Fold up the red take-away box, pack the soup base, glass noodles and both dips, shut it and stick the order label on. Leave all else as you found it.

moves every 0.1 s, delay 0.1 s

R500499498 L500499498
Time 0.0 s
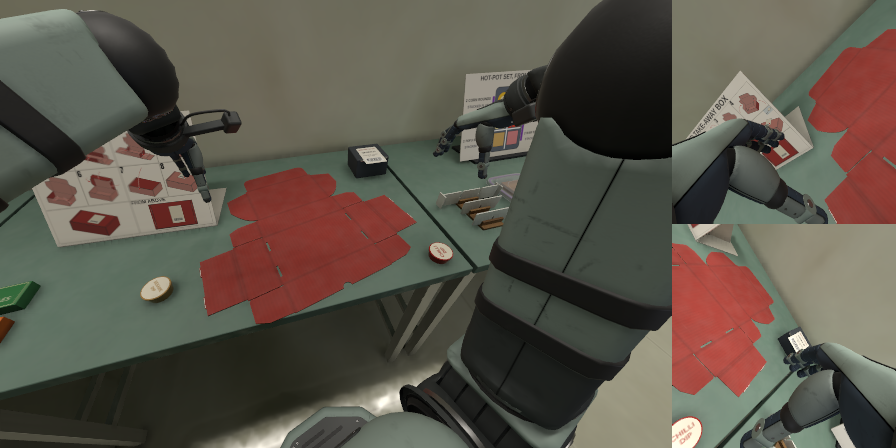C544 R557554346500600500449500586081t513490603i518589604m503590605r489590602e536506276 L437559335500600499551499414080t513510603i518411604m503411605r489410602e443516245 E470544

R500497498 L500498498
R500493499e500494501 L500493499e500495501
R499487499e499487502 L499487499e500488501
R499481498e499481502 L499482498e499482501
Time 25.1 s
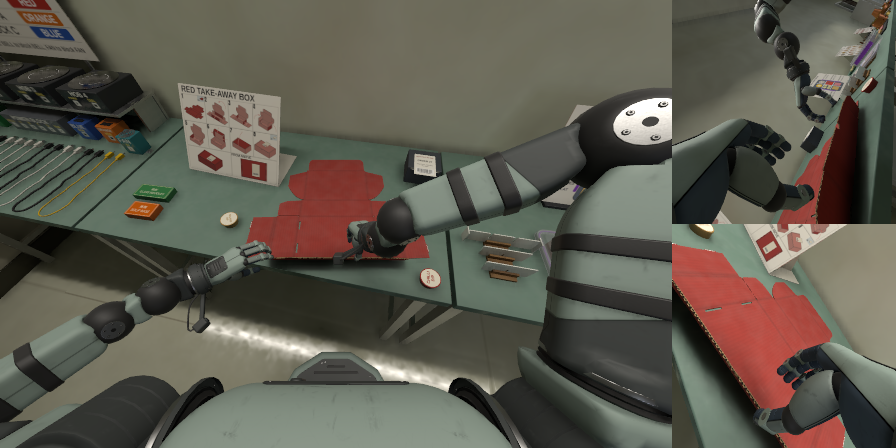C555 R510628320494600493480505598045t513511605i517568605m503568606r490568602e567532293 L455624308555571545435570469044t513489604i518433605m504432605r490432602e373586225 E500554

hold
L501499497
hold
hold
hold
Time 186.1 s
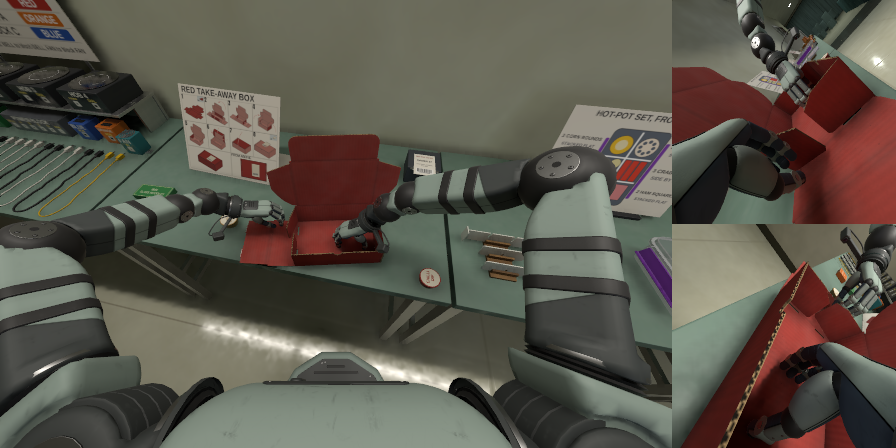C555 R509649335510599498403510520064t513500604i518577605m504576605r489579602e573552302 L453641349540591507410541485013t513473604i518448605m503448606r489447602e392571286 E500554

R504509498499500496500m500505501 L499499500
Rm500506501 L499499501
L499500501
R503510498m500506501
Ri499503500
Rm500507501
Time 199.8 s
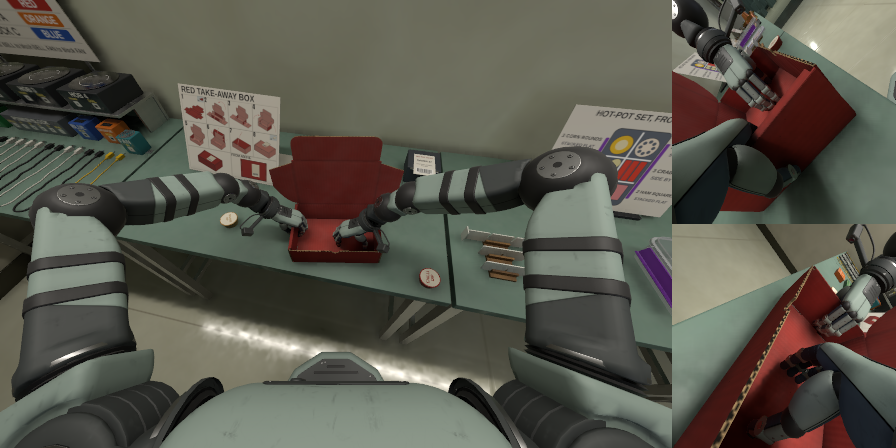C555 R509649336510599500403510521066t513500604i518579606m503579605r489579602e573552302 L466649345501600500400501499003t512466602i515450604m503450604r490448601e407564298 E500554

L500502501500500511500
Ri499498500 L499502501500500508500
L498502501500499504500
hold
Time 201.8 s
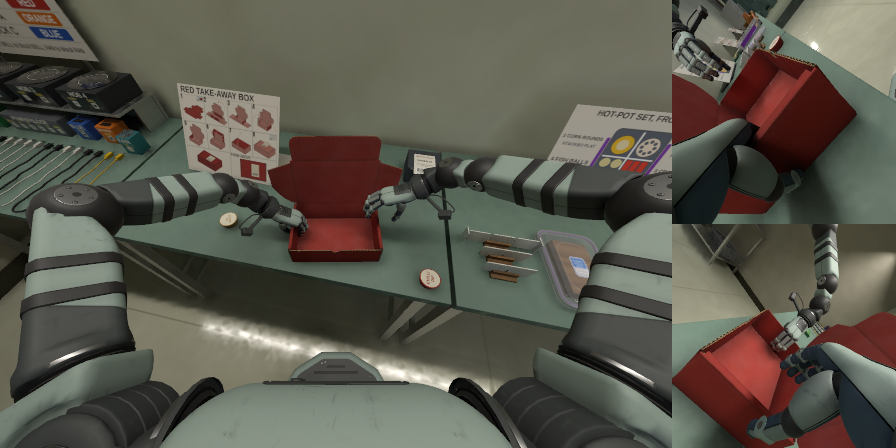C555 R529624344476597500403476502066t513500604i518578605m503579605r489579602e595552289 L466648344503600500400503499013t513472604i516447605m503447604r490447602e407564296 E500554

Lt500502501i501500501m500499501
L501500498
hold
hold
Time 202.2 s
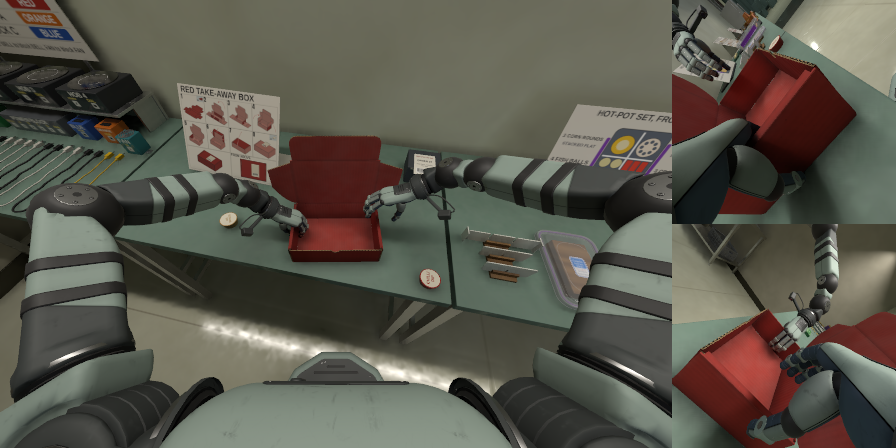C555 R529624344476597500403476502066t513500604i518578605m503579605r489579602e595552289 L466649344503600500400503499016t513474605i517446606m503446606r490446602e407564296 E500554

Lt500501500
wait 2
L500490498t500502500i500498500m500498500r500497500
L500479498500500499500t500506500i500494500m500495500r500494500e495494496
L499468499500500496500t500509500i500491500m500492500r500491500
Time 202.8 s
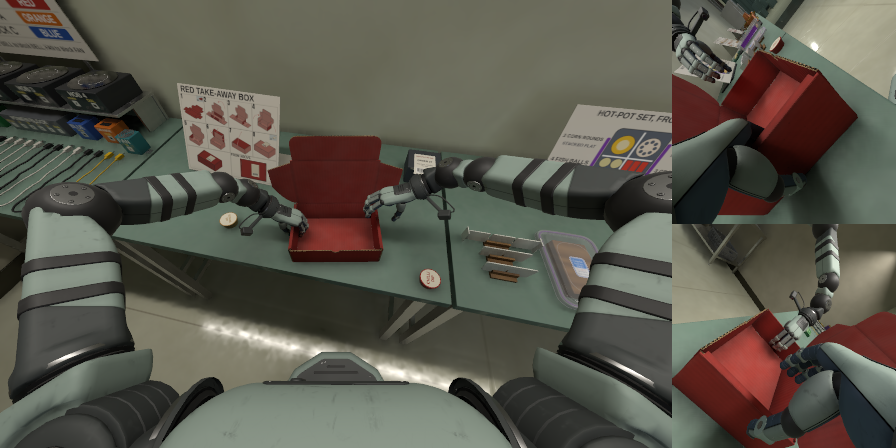C555 R529624344476597500403476502066t513500604i518578605m503579605r489579602e595552289 L466647344503600500400503499018t512476605i517446606m503445606r490445602e407563296 E500554

L498463498500500492500t500509500i500491500m500491500r500491500
L498458499500500489500
L498458499500500488500
L498473499500500492500
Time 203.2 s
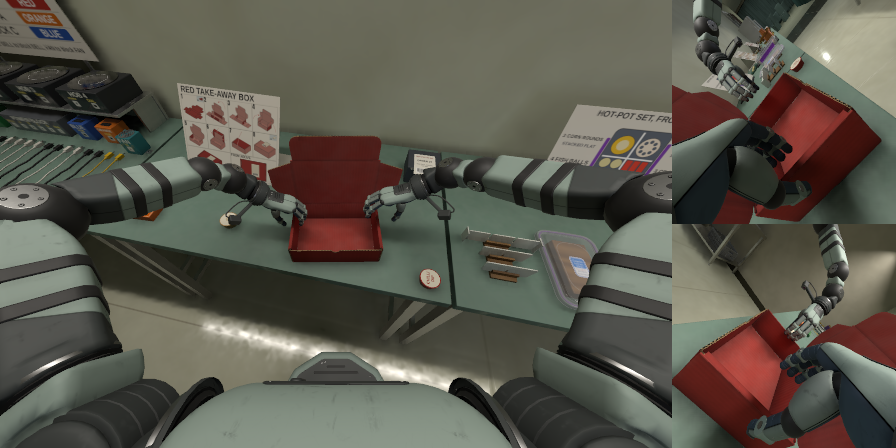C555 R529624344476597500403476502066t513500604i518578605m503579605r489579602e595552289 L466630344516599500401516499038t512485605i517435606m503435606r490435602e401559291 E500554

L499490499
L501499499500500499500
hold
Lt501501500i500499500
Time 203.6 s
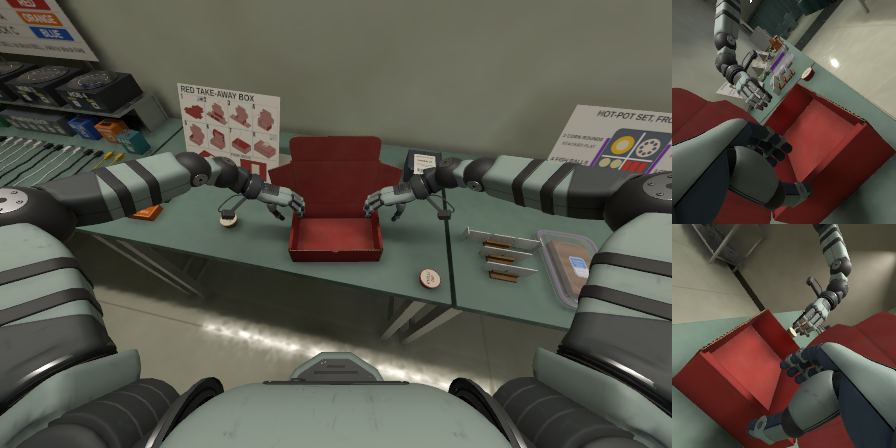C555 R529624344476597500403476502066t513500604i518578605m503579605r489579602e595552289 L466626344521598500402521499039t512486605i517435606m503435606r490434602e398558289 E500554

Lt513495500i501492500m500496500r500499500
Lt535477494i502471495m500485501r499490501
Lt544458481i504456485m500456495r498471498
Lt531445467i504460481m501451488r496457489
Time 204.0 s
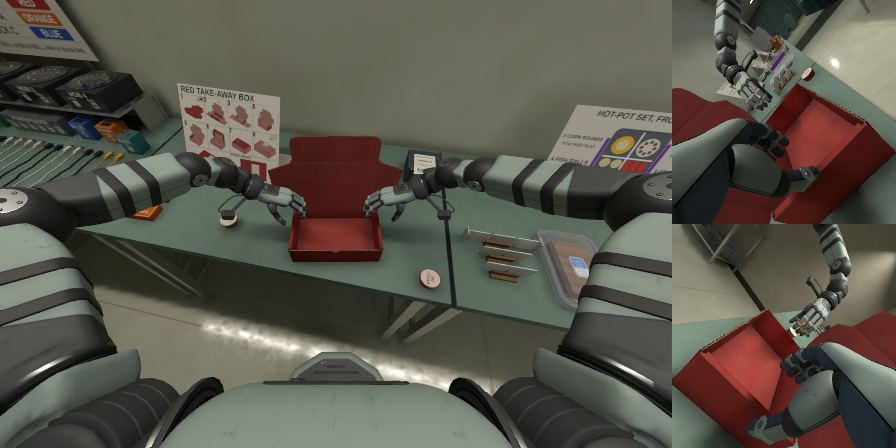C555 R529624344476597500403476502066t513500604i518578605m503579605r489579602e595552289 L466626344521598500402521499042t537475603i519416604m503424607r489428603e398558289 E500554

Lt503447462m501461483r497462485
Lt488465475i501490491r497472481
Lt490484488i500495495m500491492r499487488
Lt494494496i500496495m500494494r500495494
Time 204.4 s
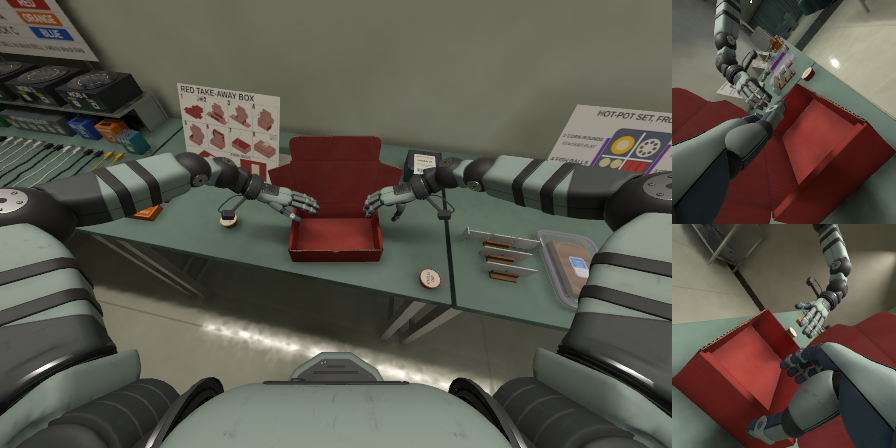C555 R529624344476597500403476502066t513500604i518578605m503579605r489579602e595552289 L466626344521598500402521499024t552417565i522384586m504377591r485382586e398558289 E500554

Lt495497499i500496496r500498498
Rt514508501i500508498m500503500r500501500 Lm500497497
Rt536527496i502521493m500512500r500508499 Lr500499499
Rt547549483i503532485m500530496r498524494
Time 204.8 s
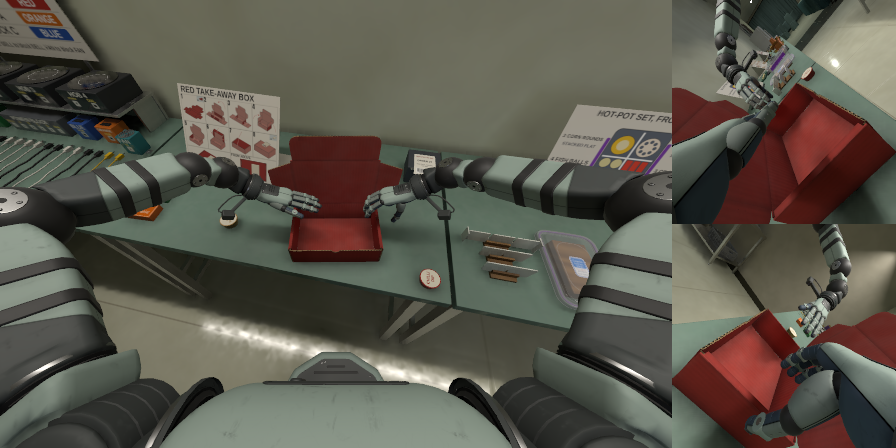C555 R529624344476597500403476502066t521504605i518583604m503581605r489579602e595552289 L466626344521598500402521499025t547413563i522379581m504372586r485378582e398558289 E500554

Rt532563467i504533479m501543483r497530489
Rt498564461i503520484m501534481r497531483
Rt488541473i502509491r498520486
Rt486521485i501503496m500507493r499511491
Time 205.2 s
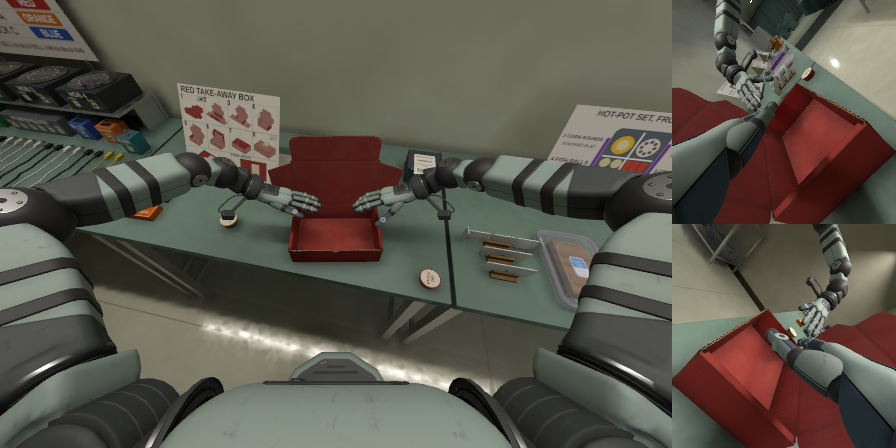C555 R529624344476597500403476502034t559575570i522618584m504625590r486615589e595552289 L466626344521598500402521499025t547413563i522379581m504371586r485378582e398558289 E500554

Rt493506496r499504496
R499503499501500501500t495502500 L501502499500500499500
R495518499501500506500t497501501 L504517499500500494500
R491535500500500511500t498501500 L507533499501500488500
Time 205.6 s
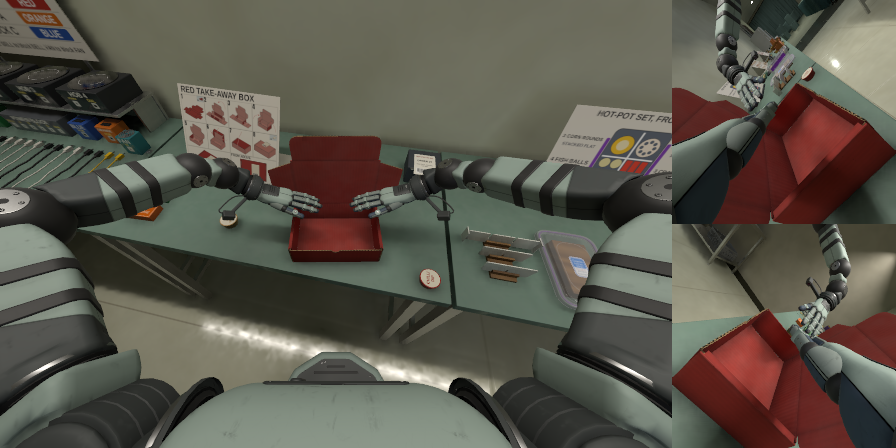C555 R529625344474597501403474502026t548587563i523620582m504629585r485621582e595552289 L467627344522597501403522499025t547413563i522379581m504371586r485378582e398558289 E500554

R489544501500500513500 L509542500501499484500
R488542500500499513500 L509540500500499484500
R492532499501500509500 L506531498500500490500
R497521498501500504500 L503520498501500496500
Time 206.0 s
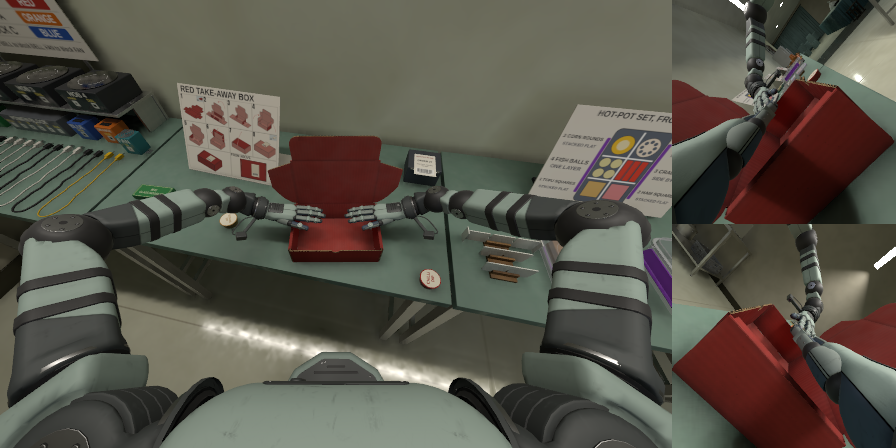C555 R524643344458591500409458501025t547587563i523620582m504629585r485621582e595569293 L471643344542591500409542498025t547413563i522379581m504371586r485378582e398574290 E500554

R500513498 L501514498
R500512498 L500513498
R501516498 L500516498
R501520498 L500520499t501500500
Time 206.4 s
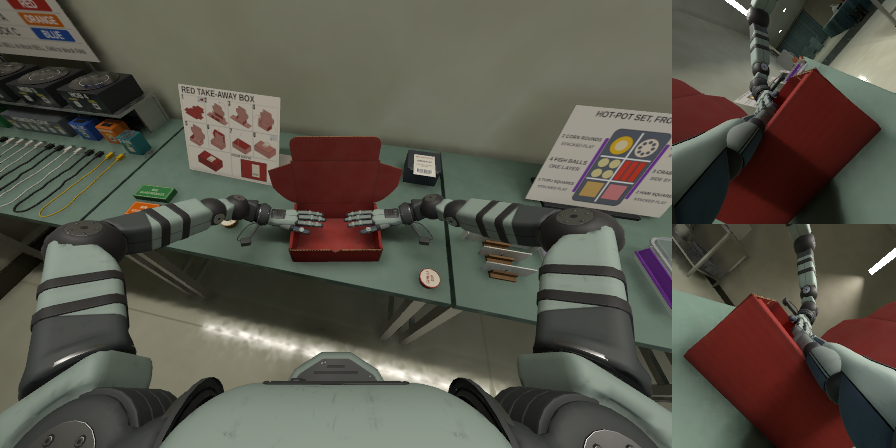C555 R523647346456590501410456500024t546588562i523620582m504629585r485621582e593575295 L472647345544590502410544499024t546412563i522379581m504371586r485378582e399579293 E500554

R501520499 L499520499
R501519499
Rt502499501 Lt500500501
Lt502501500
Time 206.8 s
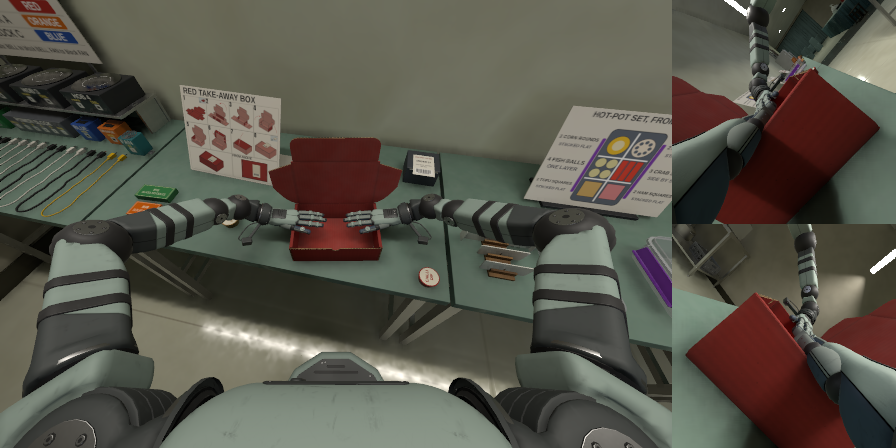C554 R523647347456590501410456500024t545588562i523620582m504629585r485621582e592576298 L472648347544590502410544499024t546412562i522379581m504371586r485378582e400580295 E500554

Rt502498501
Rt502498501 Lt501501501
hold
Rt503499501 Lt502502501
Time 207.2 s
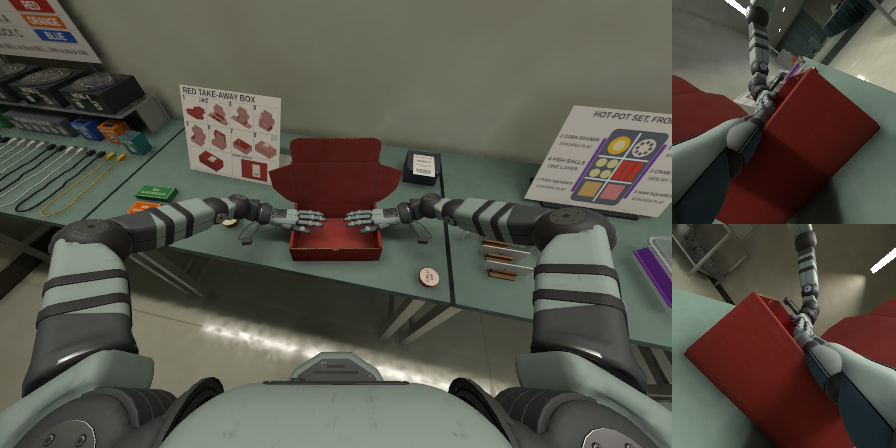C554 R523647347457590501410456501025t545588562i523620582m504629585r485621582e592576298 L472648346543590501410543499024t546412562i522379581m504371586r485378582e400580295 E500554

R502517497t502499501 L499518498
R502510498 L499511498
R503500498t502499501 L498501498e494503495
R505488497500502499500t502499501 L495488497500498501500
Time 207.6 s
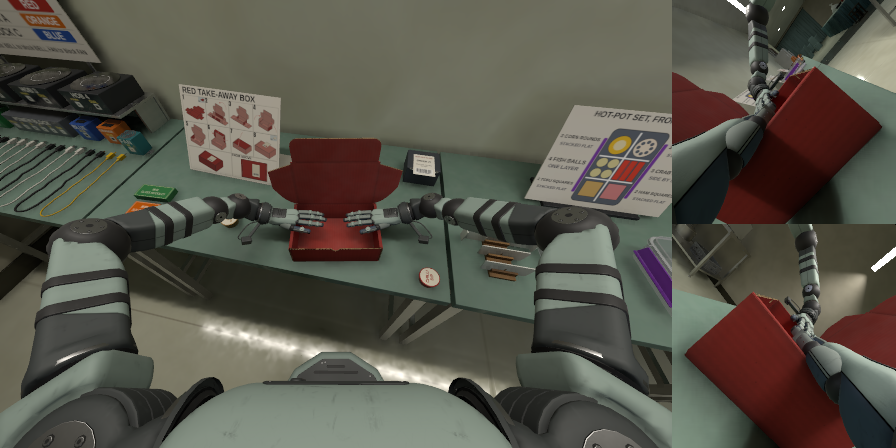C554 R523647347457590500410457501025t546587563i523620582m504629585r485621582e592575297 L472647346543590501410543498024t545412562i522379581m504371586r485378582e400579295 E500554

R509474496500504496500t502499500e514475488 L490475495501496504500t504502501
R517460492500506491500t500500499e517461483 L483460491501495509500t500500501
R524454489500507487500t499501499e516454479 L477454489500493513500t499499500
R527453490499508485500e512454477 L474453489499491515500
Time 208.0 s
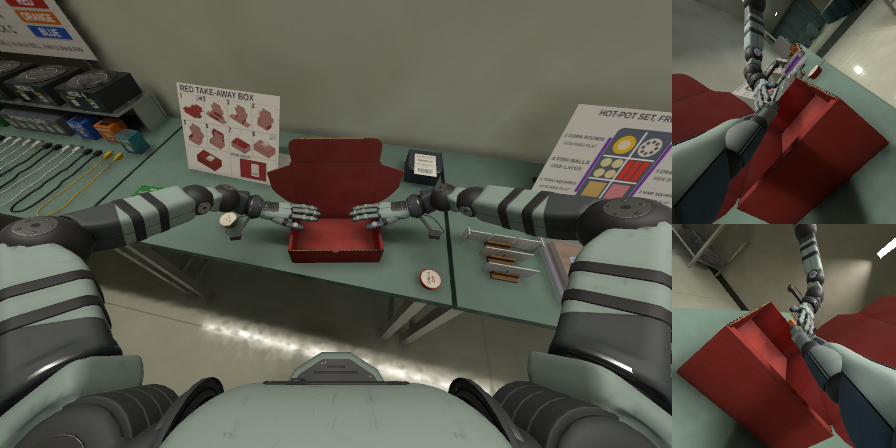C555 R529635343466594502406466508026t548586563i523620582m504629585r485621582e598564290 L466636342534594502406534492026t549414563i522379581m504371586r485378582e394571287 E500554

R525458493499508485500 L475458492498491514500
R515475496499505490500 L484475496498495509500
R506491498t499500500 L494491499499498504500
R501500500
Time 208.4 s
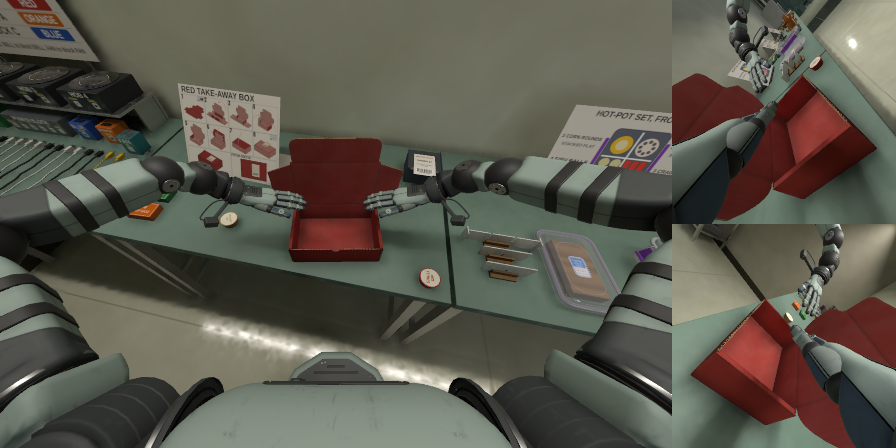C555 R538621341483598503403482517025t547587562i523620582m504629585r485621582e602548282 L457622340518598503403518482025t547413563i522379581m504371586r485378582e389557281 E500554

hold
hold
hold
L500499498
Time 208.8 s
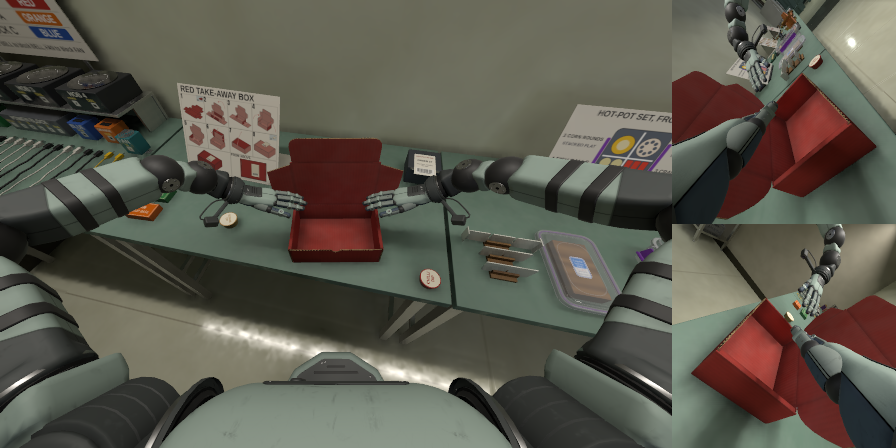C555 R538622341483598503403483516025t546587562i523620582m504629585r485621582e602548281 L457622340517598503403517482025t547413563i522379581m504371586r485378582e389557280 E500554

R500500498 L500499498
hold
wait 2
Lt502501500i500502501
Lt515516509i500508508m500505505r500507507
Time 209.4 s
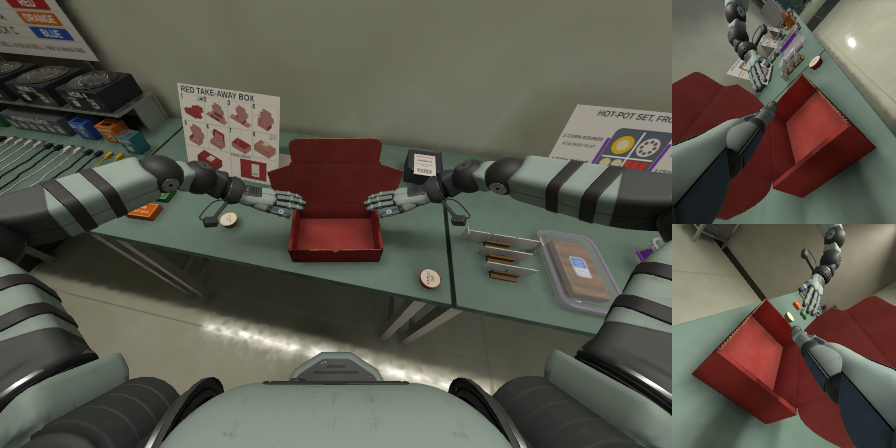C555 R538622341483598503403483516025t546587562i523620582m504629585r485621582e602548281 L457622340517598503403517482025t547413563i522379581m504371586r485378582e389557280 E500554

Lt518540525i499519516m501517513r502540520
Lt500564537i498526519m502530518r505576504
Lt464576534i498519513m502531514r506575471
Lt450562518i499514507m501522506r504546457
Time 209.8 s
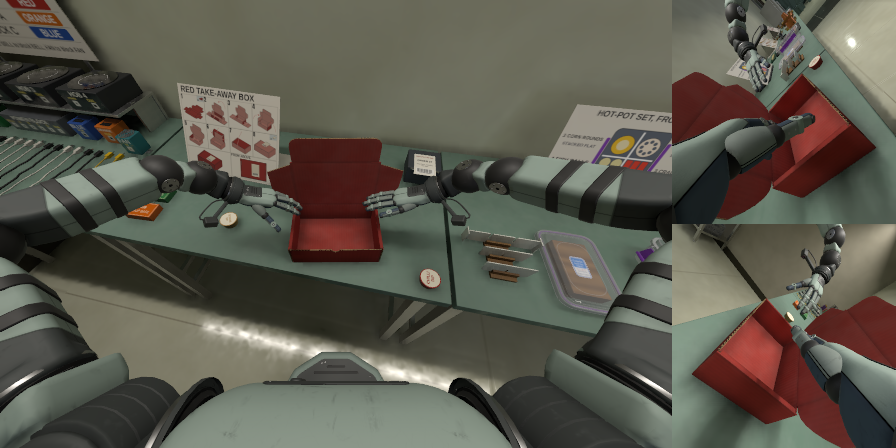C555 R538622341483598503403483516025t546587562i523620582m504629585r485621582e602548281 L457622340517598503403517482050t561460593i521401600m505394602r489439597e389557280 E500554

Lt465537504m500511502
Lt485518497r500502490
Lt492507498r500500495
hold
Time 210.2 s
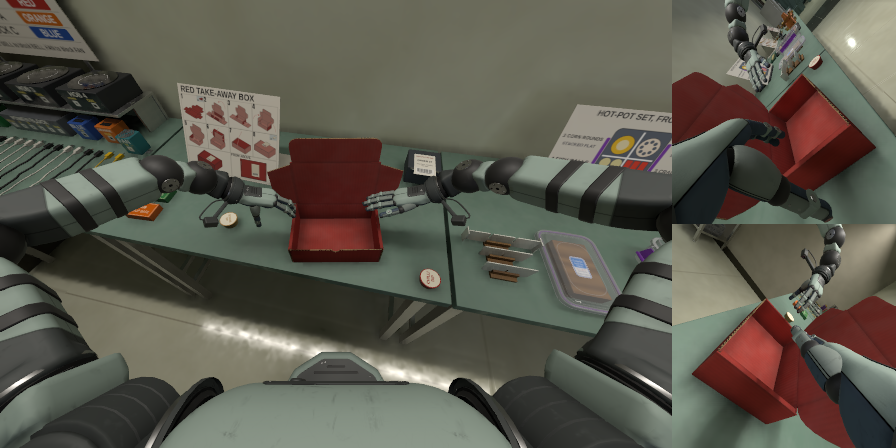C555 R538622341483598503403483516025t546587562i523620582m504629585r485621582e602548281 L457622340517598503403517482080t518509604i520411604m505410605r492466558e389557280 E500554

Rt503499501i500499502m500499501
Rt516484510i499492509m500494506r500493507
Rt518460525i499485514m501483513r502463519
Rt500436537i498478517m501470517r505426505
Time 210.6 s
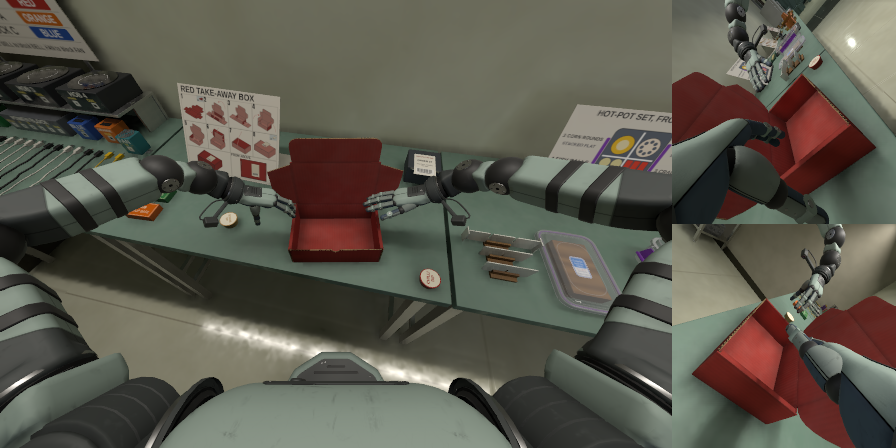C555 R538622341483598503403483516027t552584564i522618584m504627587r485620584e602548281 L457622340517598503403517482080t513511603i520411604m505411606r492466556e389557280 E500554

Rt464424533i498479513m501469513r506423468
Rt451439518i499483509m501478506r504452458
Rt464463504r502486471
Rt484483497i500496502
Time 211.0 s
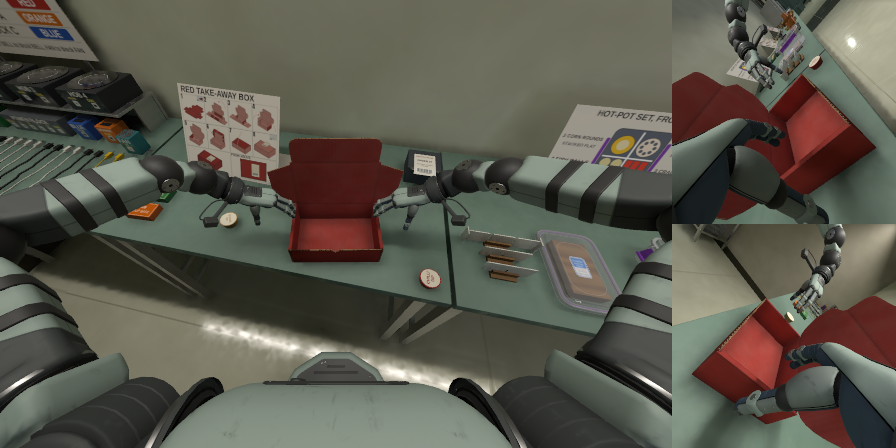C555 R538622341483598503403483516079t526500606i520592603m505591605r491534563e602548281 L457622340517598503403517482080t513511603i520411604m505411606r492466556e389557280 E500554

Rt492493498r500500495
R498499496500504499500
R494499491500511498500
R492498487499516498500r500500499
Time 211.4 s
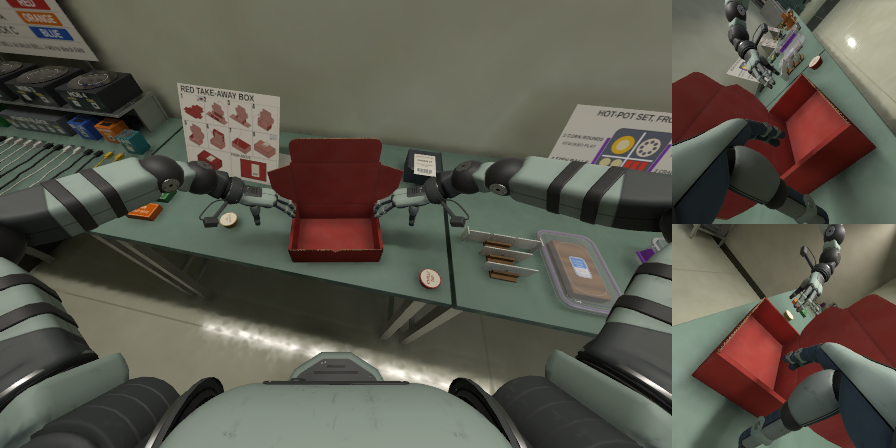C555 R537622340484599504403484520081t514490603i520589604m505590605r491533556e602547280 L457622340517598503403517482080t513511603i520411604m505411606r492466556e389557279 E500554

R491498485499517498500t499500500
R491498485500517498500
R491499486500517497500
R491498486499517497500
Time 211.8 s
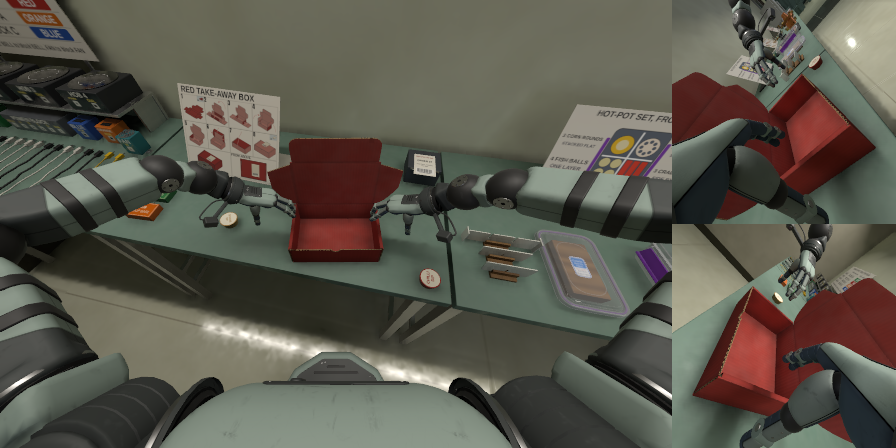C555 R534621335488599506410486541081t513490603i520589604m505590605r491533556e605545276 L457622340517598503403518482080t513511603i520411604m505411606r492466556e389557280 E500554

R491499486499517497500
R491499486499517498500
R491498486500517498500
R493498488500513498500
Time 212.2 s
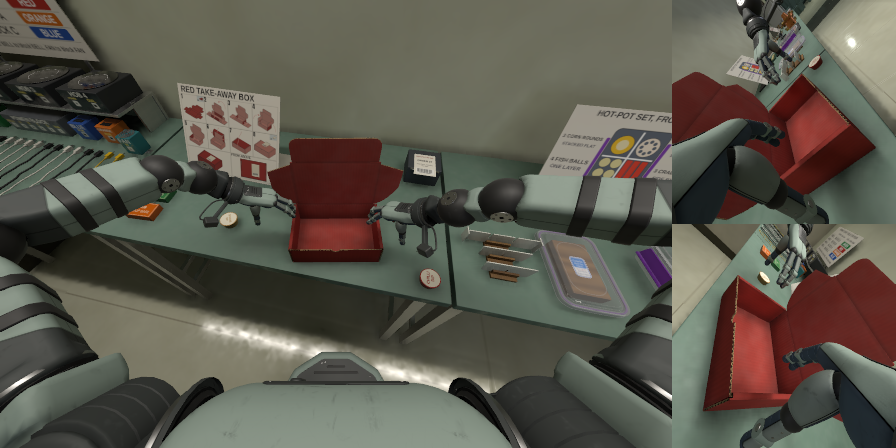C555 R530621329494600507425491565081t513490603i520589604m505590605r491533556e604542275 L457622340517598503403517482080t513511603i520411604m505411606r492466556e389557280 E500554

hold
R499500498
hold
R501500499500500500500
